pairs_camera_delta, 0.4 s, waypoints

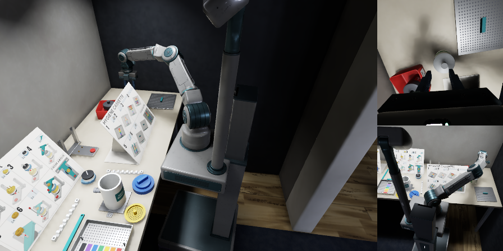R -394 -255 1507, -1 79 61, 99 11 -12, 43. Base. Camera 879, 1 -79 -61

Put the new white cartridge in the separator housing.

position x=+18 y=+15 z=+9 rotation rx=+0.0 ry=-2.8 rz=-2.2 | base forward=+0 left=+0 turn_left=+0.0
